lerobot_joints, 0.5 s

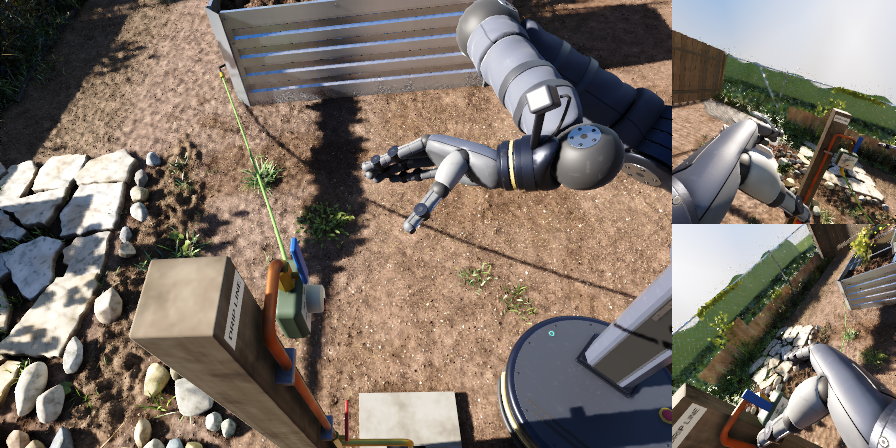R joints 153 63 -125 127 -127 115 -2, 480 -425 1393, 89 -32 -33, -37 -92 -11, 96, tips 15 -12 123, 21 106 124, 4 106 126, -12 108 121, -28 104 102. L joints 65 30 -10 112 77 -81 61, 507 100 1414, 2 -88 -48, -94 14 -30, 96, tips 15 12 123, 21 -106 124, 4 -106 125, -13 -107 122, -28 -104 102. Torso joints 781. Camera 743 -181 1837, -33 -48 -81, -71 69 -12
{"right_j1.pos": 152.6, "right_j2.pos": 62.9, "right_j3.pos": -125.1, "right_j4.pos": 126.6, "right_j5.pos": -126.9, "right_j6.pos": 115.0, "right_j7.pos": -1.8, "right_grip.pos": 100, "right_thumb_x.pos": 15.2, "right_thumb_y.pos": -12.4, "right_thumb_z.pos": 122.9, "right_index_x.pos": 20.9, "right_index_y.pos": 105.6, "right_index_z.pos": 124.2, "right_middle_x.pos": 3.7, "right_middle_y.pos": 106.2, "right_middle_z.pos": 125.6, "right_ring_x.pos": -12.2, "right_ring_y.pos": 107.5, "right_ring_z.pos": 121.2, "right_little_x.pos": -28.0, "right_little_y.pos": 104.1, "right_little_z.pos": 102.4, "left_j1.pos": 64.5, "left_j2.pos": 29.6, "left_j3.pos": -9.8, "left_j4.pos": 112.0, "left_j5.pos": 77.1, "left_j6.pos": -80.5, "left_j7.pos": 60.6, "left_grip.pos": 100, "left_thumb_x.pos": 15.0, "left_thumb_y.pos": 12.0, "left_thumb_z.pos": 123.1, "left_index_x.pos": 21.1, "left_index_y.pos": -105.6, "left_index_z.pos": 124.2, "left_middle_x.pos": 4.0, "left_middle_y.pos": -106.2, "left_middle_z.pos": 125.3, "left_ring_x.pos": -12.6, "left_ring_y.pos": -106.9, "left_ring_z.pos": 121.5, "left_little_x.pos": -28.1, "left_little_y.pos": -104.4, "left_little_z.pos": 102.2, "t1.pos": 781.4}

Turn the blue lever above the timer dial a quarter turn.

{"done": true}
